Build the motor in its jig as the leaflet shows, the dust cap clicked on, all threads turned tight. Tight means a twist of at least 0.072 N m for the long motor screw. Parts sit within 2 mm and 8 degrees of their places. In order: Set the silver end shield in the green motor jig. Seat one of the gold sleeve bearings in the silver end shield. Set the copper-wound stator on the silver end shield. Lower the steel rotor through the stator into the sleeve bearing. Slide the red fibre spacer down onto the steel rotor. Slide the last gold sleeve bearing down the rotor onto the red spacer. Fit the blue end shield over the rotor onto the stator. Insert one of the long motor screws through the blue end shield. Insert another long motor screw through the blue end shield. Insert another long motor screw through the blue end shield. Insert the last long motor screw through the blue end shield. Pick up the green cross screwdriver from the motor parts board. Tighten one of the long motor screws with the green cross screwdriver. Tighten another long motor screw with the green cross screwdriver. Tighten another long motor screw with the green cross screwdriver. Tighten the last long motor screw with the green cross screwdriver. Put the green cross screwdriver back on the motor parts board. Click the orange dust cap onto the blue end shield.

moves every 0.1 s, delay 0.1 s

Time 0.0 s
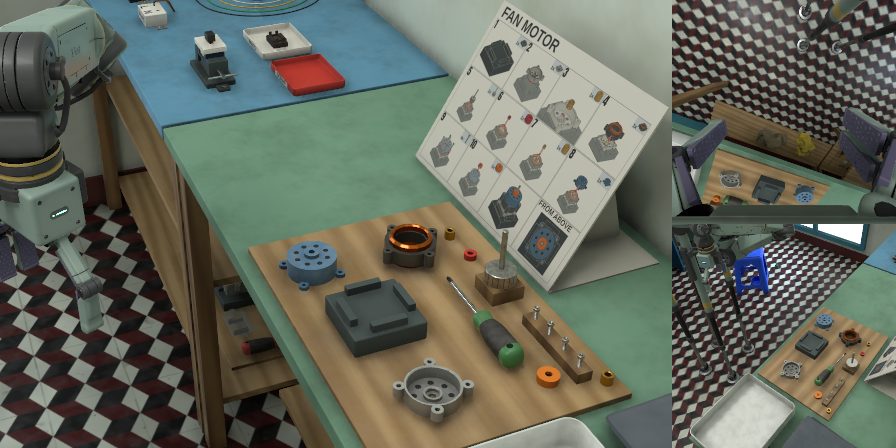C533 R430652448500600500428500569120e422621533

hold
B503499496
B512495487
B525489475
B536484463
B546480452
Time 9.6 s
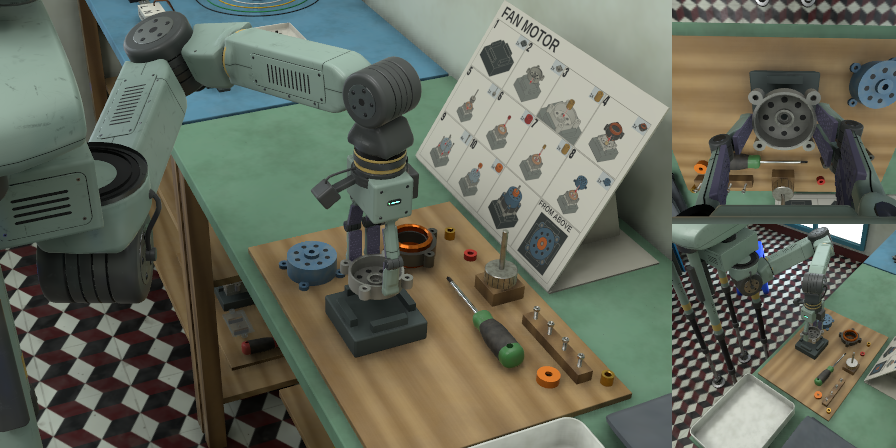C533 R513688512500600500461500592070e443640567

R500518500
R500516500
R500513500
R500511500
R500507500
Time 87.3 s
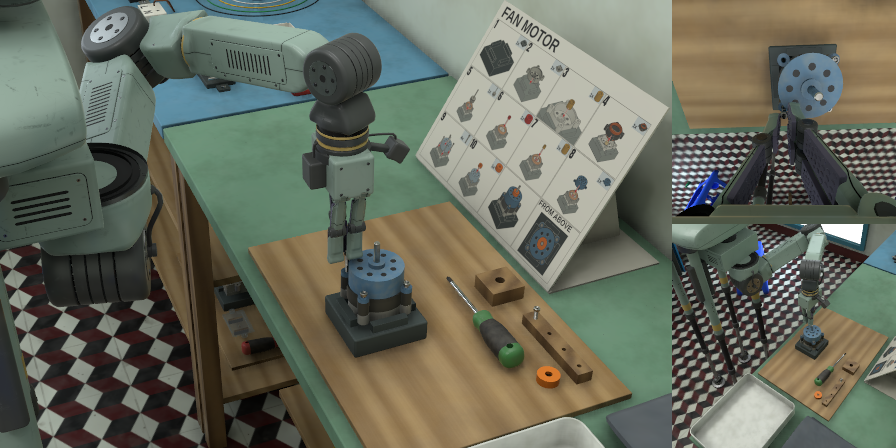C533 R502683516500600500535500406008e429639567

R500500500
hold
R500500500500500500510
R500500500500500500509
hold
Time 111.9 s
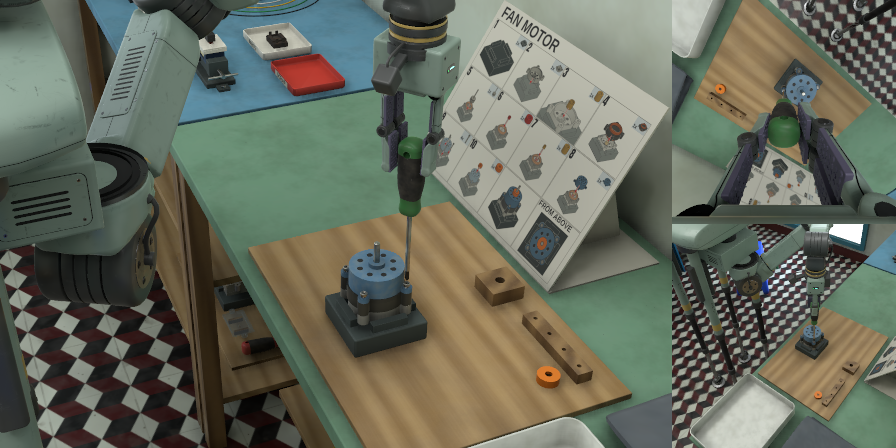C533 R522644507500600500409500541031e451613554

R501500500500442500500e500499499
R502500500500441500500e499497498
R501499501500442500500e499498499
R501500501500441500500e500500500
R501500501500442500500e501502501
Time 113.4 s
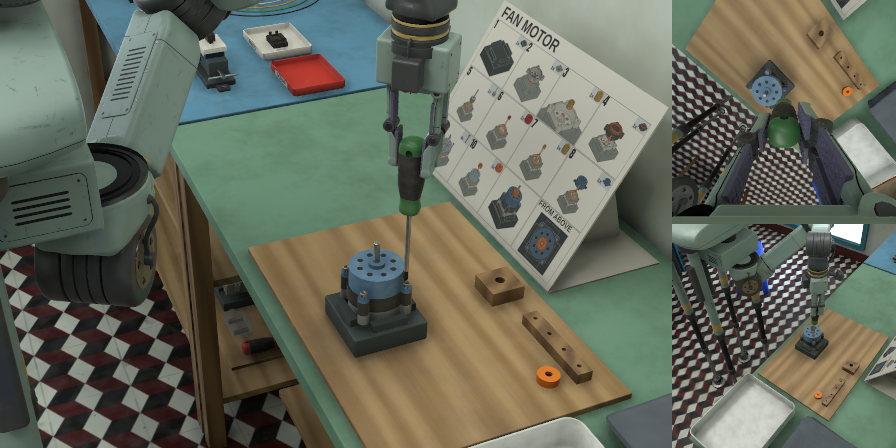C533 R523644509500600500596500471031e451613555

R499506500500492500500
R501505499500523500500
R501502500499547500500
R501502499499558501500e520526510
R501502499499559501500e517521507
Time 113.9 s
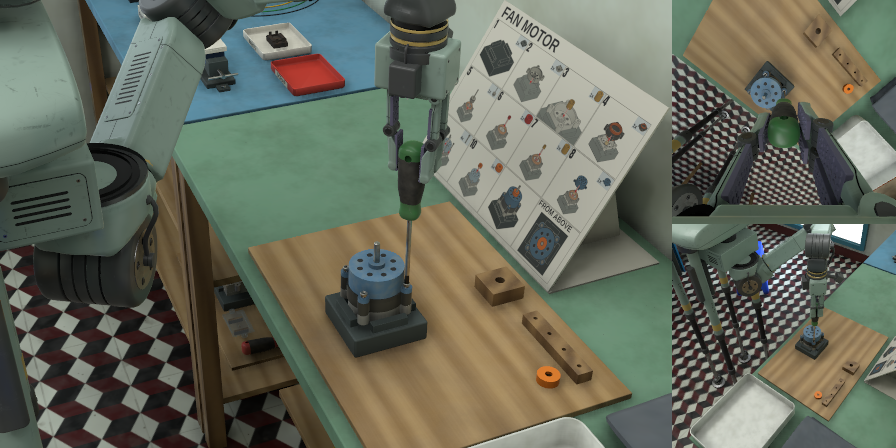C533 R523646509500600500585500447031e453617556

R501502499500560500500e510512503
R500502499499562500500e504505501
R500502499500561501500e500500500
R500502498500559501500e501500500
R499502499500560501500e500500500
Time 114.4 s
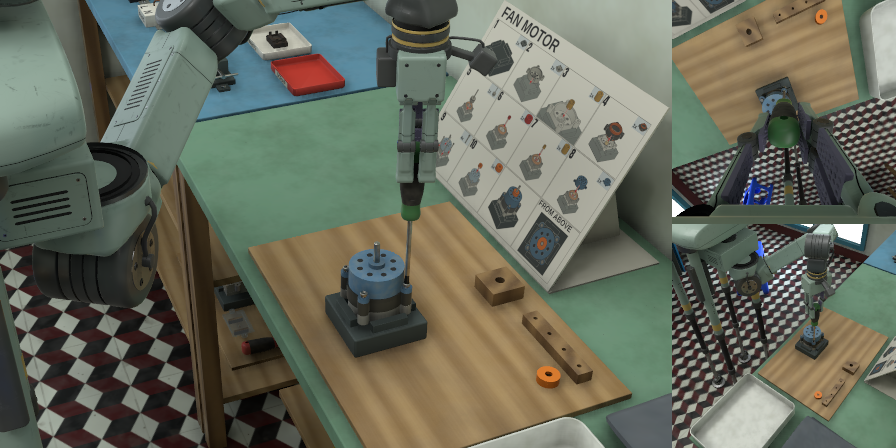C533 R523646508501600500491500400031e457622558

R499502499500561500500e502503501
R499502499500560500500e502503501
R499502499500560501500e500500500
R499502500500561501500e497497499
R498502500500560500500e496498500
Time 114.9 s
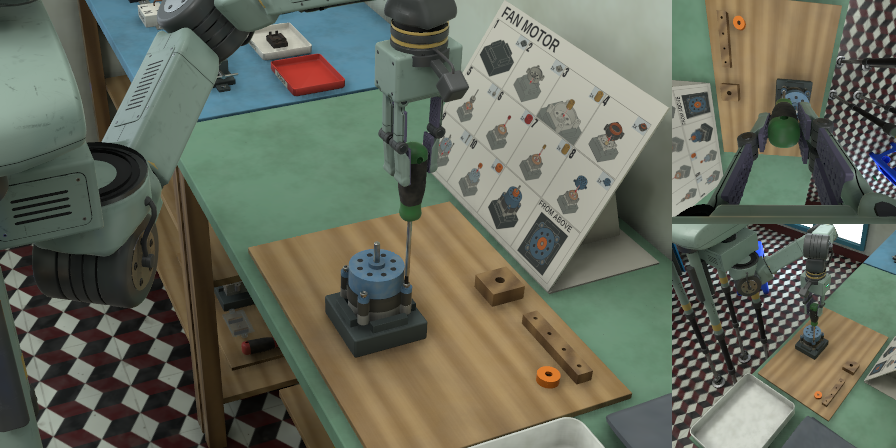C533 R523646507500600500406500465031e458622558

R498502500500559500500e501503501
R499502501500561500500e502504501
R499502501500560501500e500500500
R499502501500560500500e497498500
R499502501500561500500e499501501
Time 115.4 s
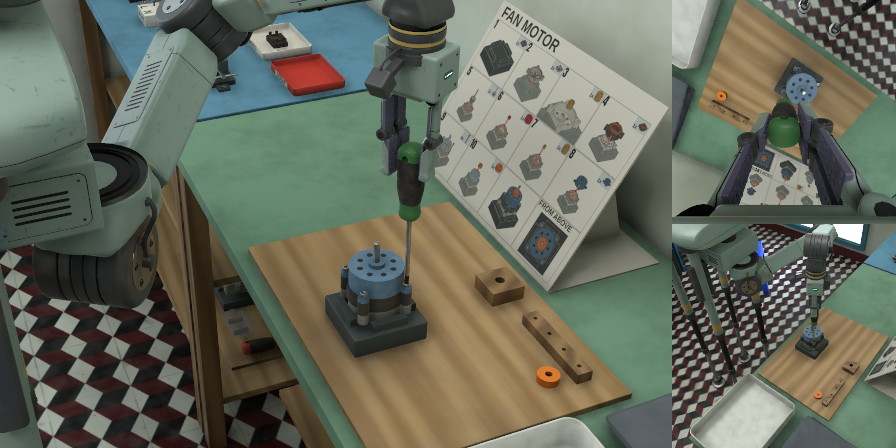C533 R522646508500600499427501568031e457623558

R500502501500561500500e501503501
R500502501500561500500e502504501
R500502501500557500500
R500502501500537500500
hold
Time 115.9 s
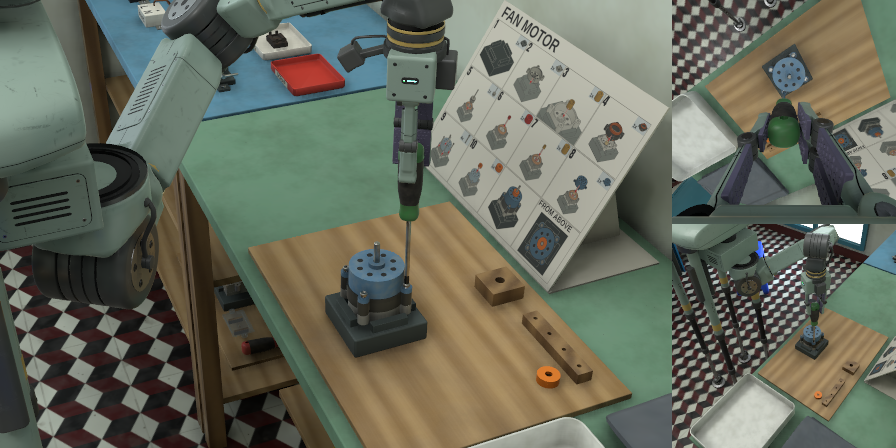C533 R522646508500600500523500597031e459625559

hold
hold
R500498500500495500500
R500494500500486500500e493487497
R500494499500467500500e485477494
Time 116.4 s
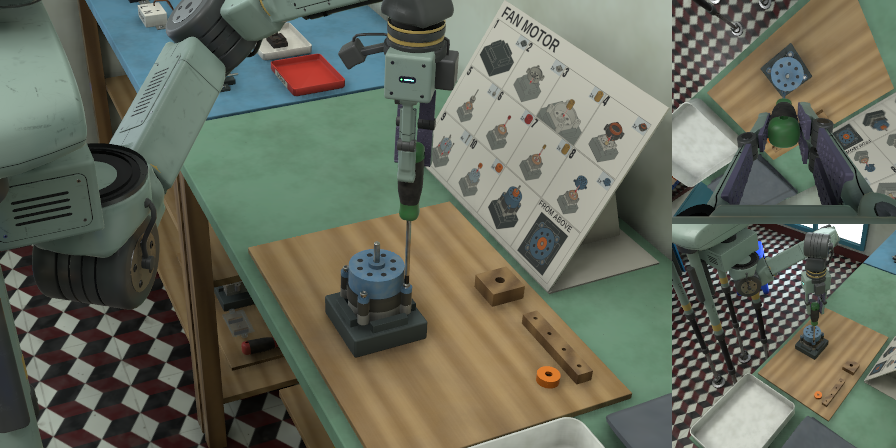C533 R522646508500600500522500598031e460627559

R500497498500451500500e480471492
R500499499500443500500
R501499499500441500500e486480492
R501500499500442500500e493490495
R501500499499443500500e497496498
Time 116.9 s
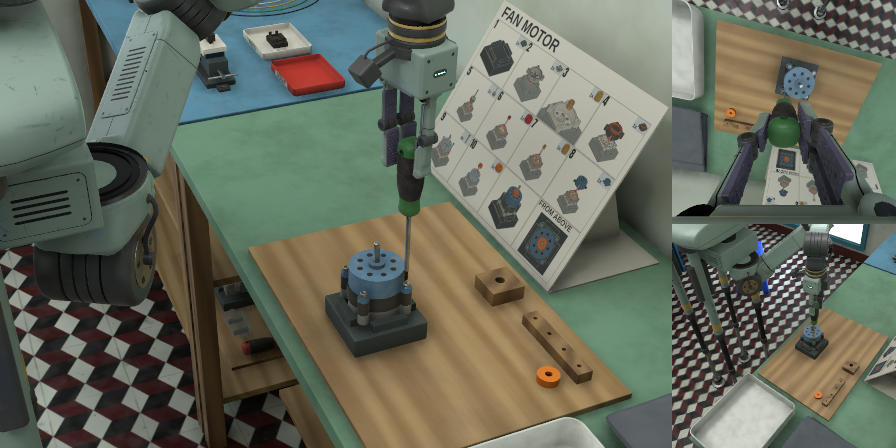C533 R522644508500600500435500576031e452614555

R501500500500441500500e499498499
R501499500500442500500e501500500
R502500500500441500500e502501500
R502500500500442500500e503502501
R501500500500441500500e503503501
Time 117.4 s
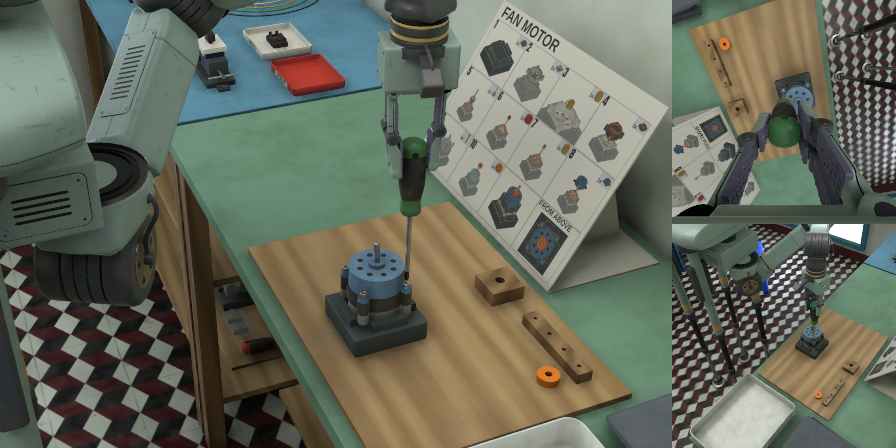C533 R523645507500600500403500477031e451613554

R501499500500441500500e502502501
R500500501500441500500e501501500
R500500502500442501500e500500500
R500500502500442501500e499498499
R501500501500441500500e499498499
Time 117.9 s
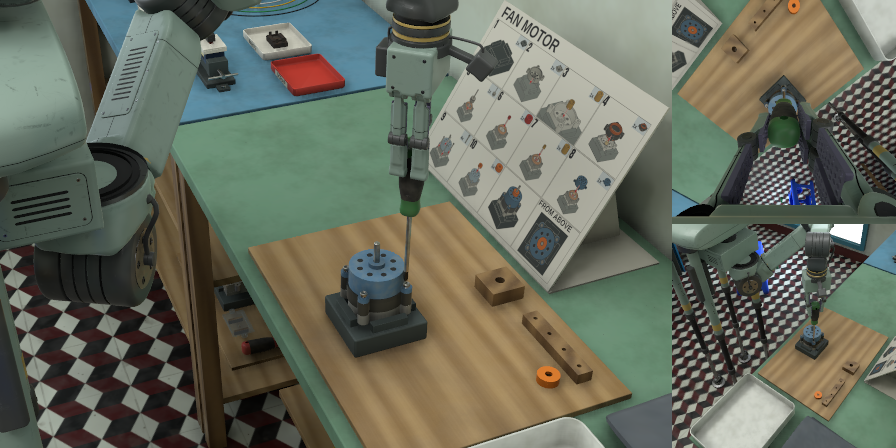C533 R523645508500600500465500406031e452613555

R500500501500441500500e499500500
R499500501500442500500e500502501
R499499501500443500500e500502501
R499499501500443500500e497497499
R499500501500441501500e497497499
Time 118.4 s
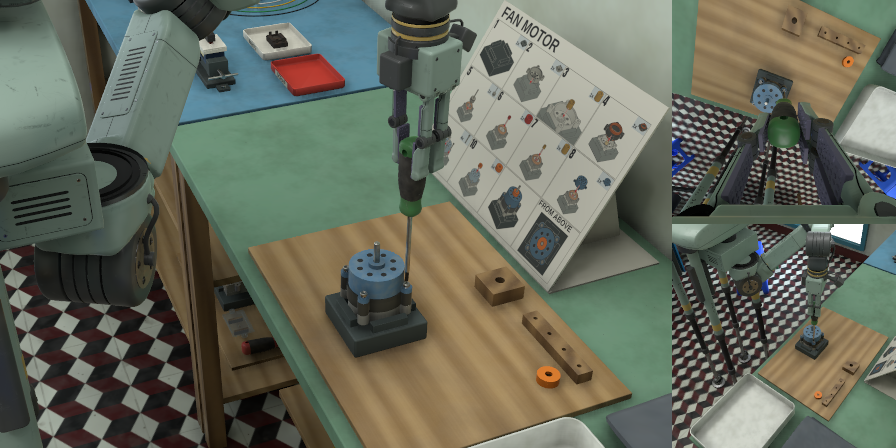C533 R523644508500600500574499433031e451613555

R499501500500445501500e501502501
R499504500500466500500e502506503
R500507500500492500500e503508504
R500505500500522500500e509514506
R501502499500547500500e514518507
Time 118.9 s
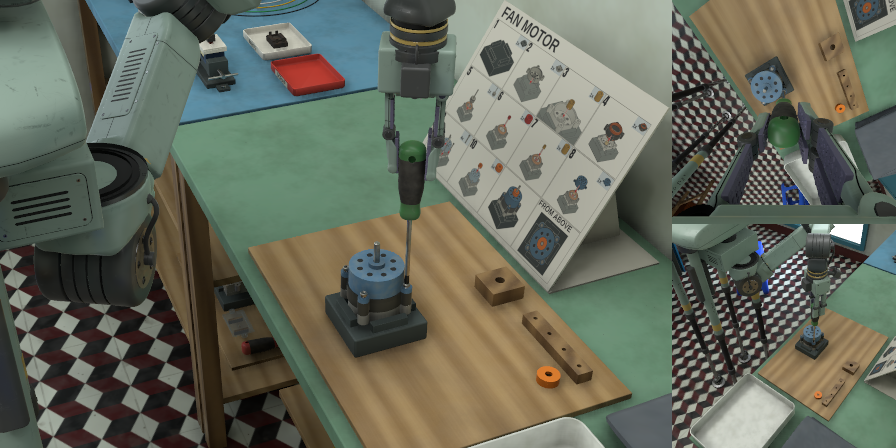C533 R523646509500600500599500484031e451615555

R501502499500558500500
R501502499499560500500e512516505
R501502499499561501500e505506501
R501502499500561501500e500500500
R500502499500561500500e503504501
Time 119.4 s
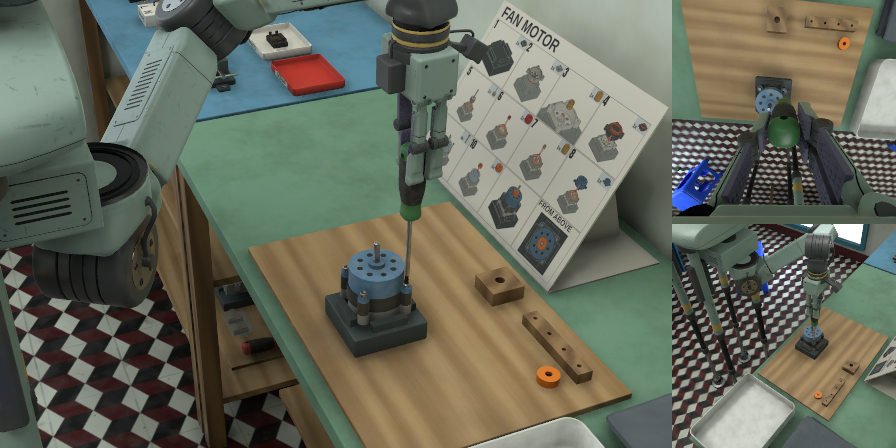C533 R523646508500600500534500406031e457622558

R500502499499559500500e502504501
R500502499500561501500e500500500
R499502499500560500500e498497499
R499502499500561500500e499500501
R499502499500560500500e501502501
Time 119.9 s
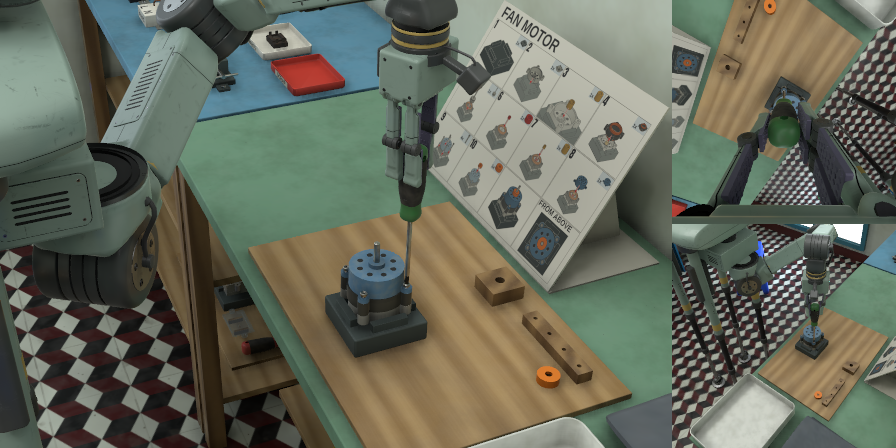C533 R523646508501600500431500428031e458622558

R499502500500561501500e500501500
R498502500500561500500e499501500
R498502500500560500500e499501501
R499502500500560500500e499500501
R499502501500560500500e498499500
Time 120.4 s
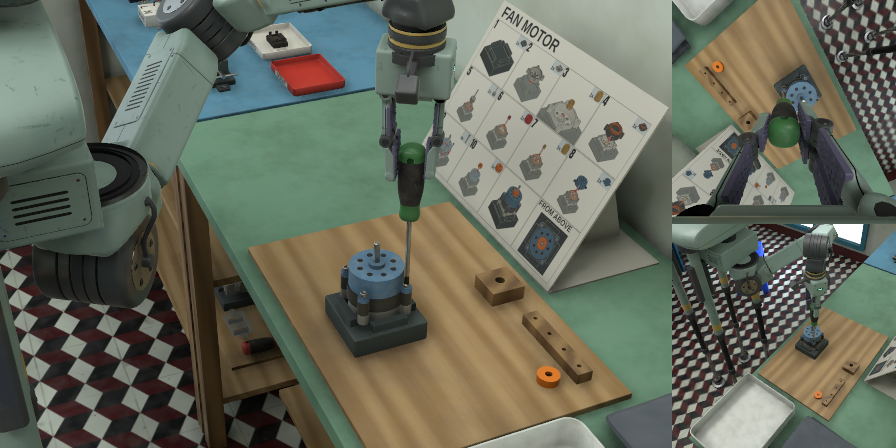C533 R522646507500600500405501531031e457623558

R499502501500559500500e500503501
R499502501500561500500e501503501
R500502501500560500500e499501501
R500502502500560500500e500502501
R500502502500557500500e502505502
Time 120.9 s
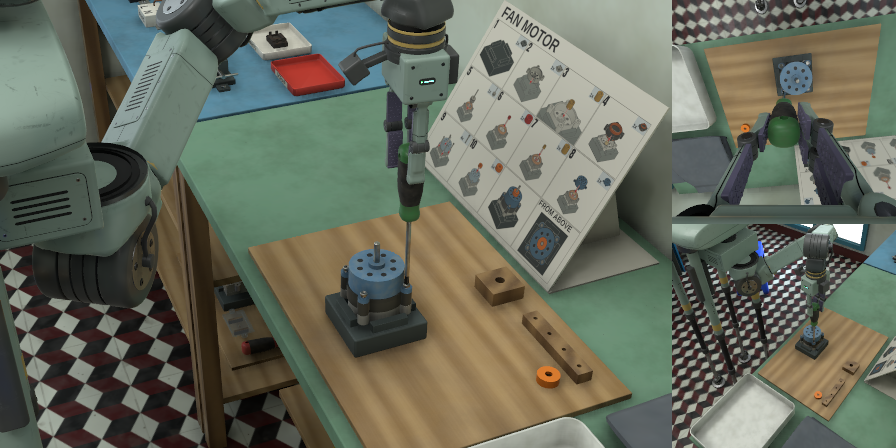C533 R522646508500600500485500599031e457623558

R500502501500536500500
R500502500500514500500
hold
hold
R500497500500495500500
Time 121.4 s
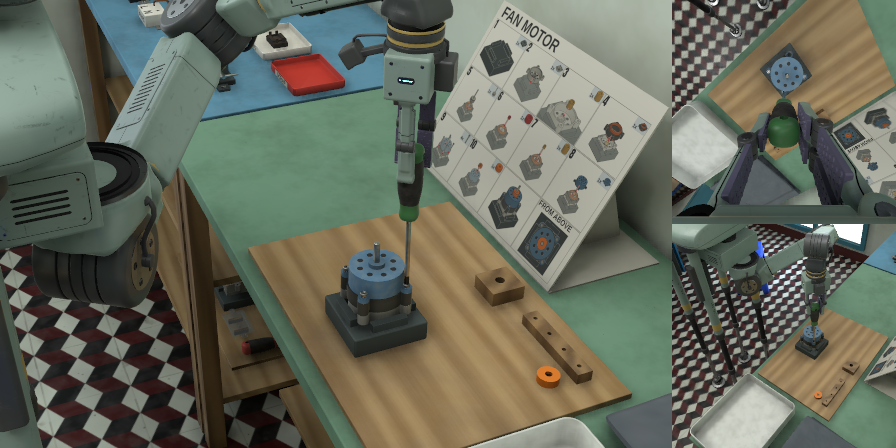C533 R522646508500600500528500596031e458625559

R500494500500486500500
R500495499500468500500e487479493
R500497498500451500500e479471490
R500499499500444500500e482475490
R501500499500442500500e491487495
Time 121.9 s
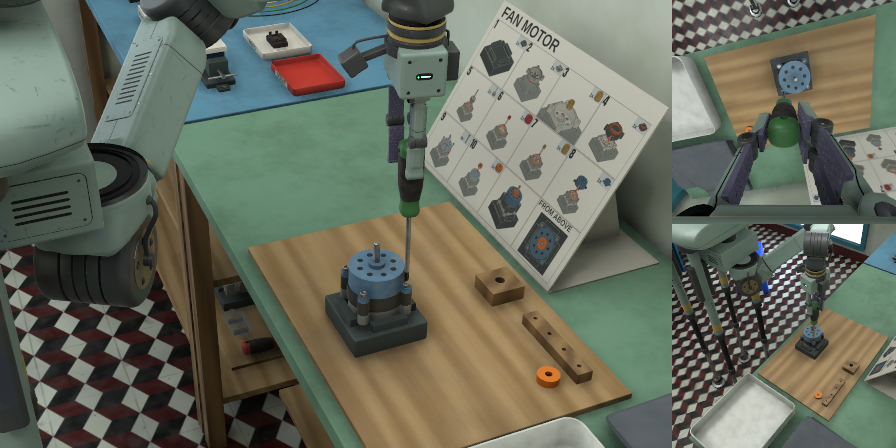C533 R522645508500600500473500596031e453617556

R501500499499441500500e498496499
R501500499500441500500e501500500
R501500500500442500500e500499499
R502499500500442500500e501499499
R502499500500443500500e501500500
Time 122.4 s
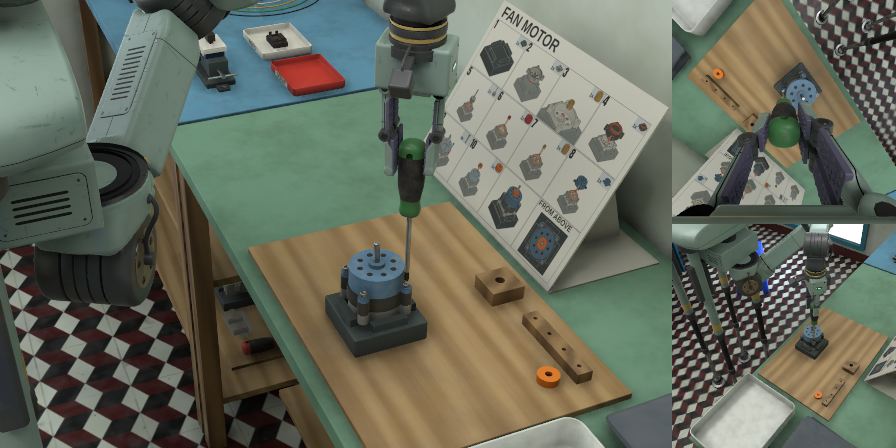C533 R523645507500600500402500520031e451613555

R501500500500442500500e501500500
R501500500500441500500e500500500
R501500501500442500500e501500500
R501500501500442500500e501501500
R501500501500441500500e502503501
